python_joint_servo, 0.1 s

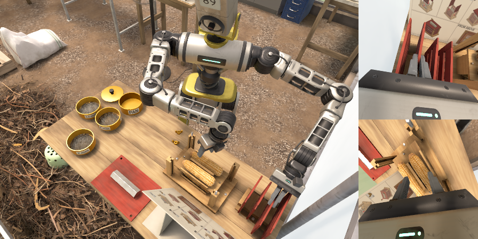R joints 90 -4 -91 77 -94 101 -143, 415 55 181, 3 -22 -98, -69 70 -18, 48. L joints 65 74 -82 99 -101 30 3, 536 336 129, 64 -30 -71, -42 -91 0, 6. Torso joints 441. Base. Camera 916 61 1012, -60 -14 -79, -25 97 1
right.servo_j([1.564, -0.067, -1.596, 1.352, -1.637, 1.755, -2.489])
right.gripper.move(0.048)
left.servo_j([1.129, 1.284, -1.426, 1.727, -1.771, 0.528, 0.044])
left.gripper.move(0.006)
torso.move(0.441)
base.move(0.000, 0.000, 0.000)

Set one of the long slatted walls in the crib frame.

right.servo_j([1.647, -0.067, -1.650, 1.300, -1.481, 1.759, -2.400])
left.servo_j([1.142, 1.288, -1.431, 1.731, -1.766, 0.536, 0.045])
left.gripper.move(0.000)
torso.move(0.437)
